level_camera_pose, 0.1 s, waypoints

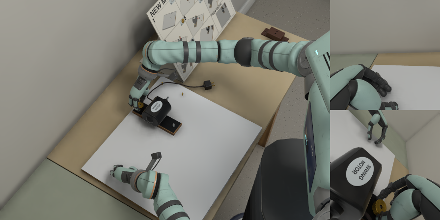R -86 1290 937, 0 100 0, -71 0 -70, 6, tips 5 26 105, 21 52 106, 5 37 64. L -122 1304 702, 0 78 63, 100 2 -3, 20, tips 12 -23 104, 17 -55 105, 3 -56 105. Base. Camera 1336, 0 82 58, 100 0 0
R479822484500600500429500430006t500500500i500500500m500500500 L469826425500578563600502497020t500500500i500500500m500500500 B500500500

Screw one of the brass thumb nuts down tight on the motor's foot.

R478823485500600500429500429004t496500499i504500498m500500499 L469829426501578562600500497030m496481505
